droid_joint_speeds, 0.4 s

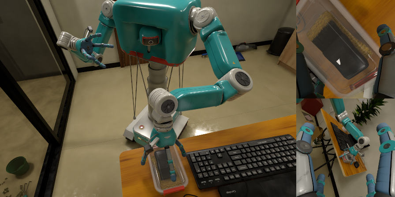R joints 28 20 -4 121 103 -78 46, 365 -72 249, -11 99 -7, 99 11 9, 126, tips 0 -73 123, 72 0 123, 0 72 123, -72 0 123. L joints 49 49 -36 91 -134 95 -9, 562 357 40, 26 19 -95, 71 -70 6, 126, tips 0 73 123, 96 0 109, 0 -73 123, -96 0 109. Torso joints 345. Camera 804 476 565, -60 -43 -67, -54 84 -4

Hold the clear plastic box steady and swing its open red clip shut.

[0.00, 0.00, 0.00, 0.00, 0.00, 0.00, 0.00, 0.00, 0.000, 0.000, 0.000, 0.000, 0.000, 0.000, 0.000, 0.000, 0.000, 0.000, 0.000, 0.000, 0.00, 0.00, 0.00, 0.00, 0.00, 0.00, 0.00, 0.14, 0.000, -0.031, 0.001, 0.000, 0.000, 0.000, 0.000, 0.031, 0.000, 0.000, 0.000, 0.000, 0.000]
